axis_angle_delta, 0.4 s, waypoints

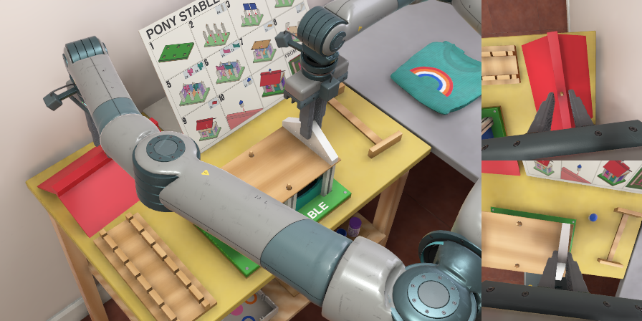R 519 -74 894, 0 0 -100, -7 -100 0, 17. L 837 229 828, 4 0 -100, 100 1 4, 33. Base. Camera -26 666 1908, 45 -44 -78, -70 -71 0

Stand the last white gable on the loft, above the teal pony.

right position: 0.0 0.0 0.0; rotation: -0.17 0.97 0.16 0.1; gripper: 0.0
left position: 0.3 0.0 -3.4
base: 0.0 0.0 0.0
